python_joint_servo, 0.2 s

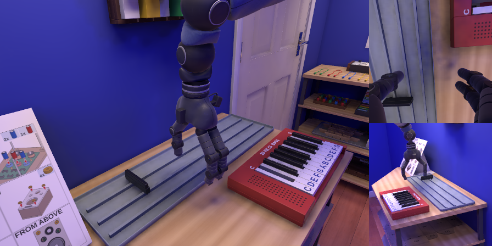R joints 113 17 -116 96 -69 18 -8, 794 -2 91, 2 0 -100, -100 8 -2, 112, tips 0 -68 177, 15 67 178, -15 66 178. Torso joints 575. Base. Camera 442 356 438, 66 -61 -43, -69 -72 -3
arm.servo_j([1.970, 0.290, -2.023, 1.669, -1.201, 0.321, -0.132])
arm.gripper.move(0.112)
arm.move_thumb(0.000, -0.068, 0.177)
arm.move_index(0.015, 0.067, 0.178)
arm.move_middle(-0.015, 0.066, 0.178)
torso.move(0.575)
base.move(0.000, 0.000, 0.000)

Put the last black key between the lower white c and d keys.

arm.servo_j([1.950, 0.208, -2.008, 1.577, -1.206, 0.326, -0.129])
arm.move_index(0.015, 0.066, 0.178)
arm.move_middle(-0.015, 0.067, 0.178)
